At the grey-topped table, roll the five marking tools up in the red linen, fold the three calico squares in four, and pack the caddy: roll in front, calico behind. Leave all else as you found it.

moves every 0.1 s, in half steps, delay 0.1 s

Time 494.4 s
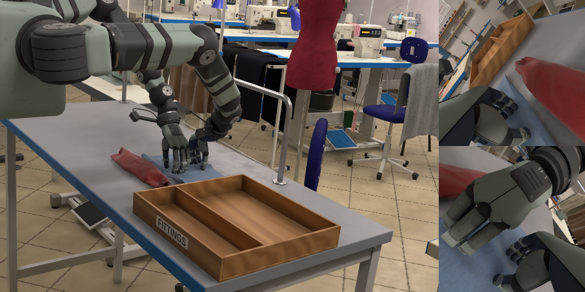C517 R500631623500600500441500581034t512515605i518562605m503562605r490562602e495539553 L484630612499600501441499581034t512486604i517439605m504438605r490438602e425530646

Rt501512498i500494499m500497499r500494500 Lt501491499i500503500m500501500r500505500
Rt501516497i500492499m500496499 L498506500t501485498i500507499m500503500r500506500
Ri500492498m500496499r500497500 Lt501483497i500508498m500504499
R500506496t501509498i500493499m500496500r500497500 L496508500i500508498m500504499r500503500
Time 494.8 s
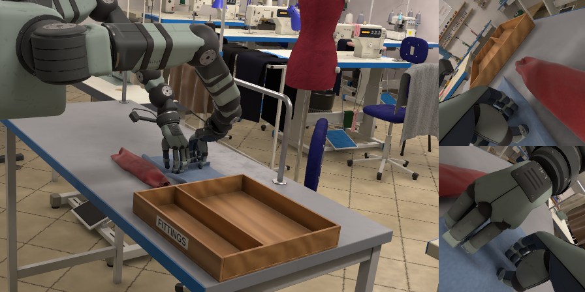C517 R500632623500600500441500581015t513529602i518555604m503558604r490557602e495539553 L484630612500600501441499581019t513474603i517444604m504441605r490443602e425530646

R500506496t500503500i500496500r500496500 Li500505499m500503499r500503500
Rt500498501i500499501m500499501 Lt500501501i500501501m500501501r500503500
Rt499496502m500500501r500496500 L496506500t500504501r500503500
R501508494m500500501r500497500 Li500499501r500503500
